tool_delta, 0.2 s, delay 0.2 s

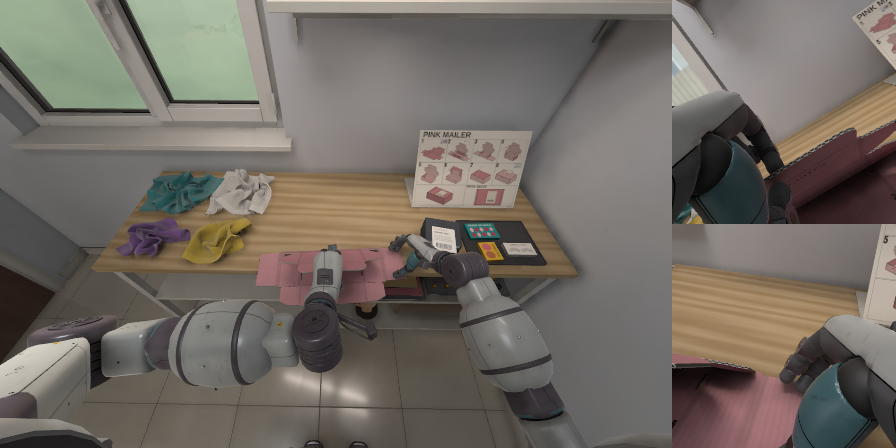R 204 727 452, -47 88 9, 4 -8 100, 78, tips 21 9 154, 30 108 155, 6 108 155. L -13 598 338, -1 87 49, 2 49 -87, 0, tips 25 -45 130, 27 -76 133, 9 -56 79. Base. Head 1 50. Camera 1515, 0 76 64, 100 0 0

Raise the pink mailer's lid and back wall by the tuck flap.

R496499509499500500497t495502499i500500500m499498499 L501527514505500500501t500494499i501505499m500500500 B500500500
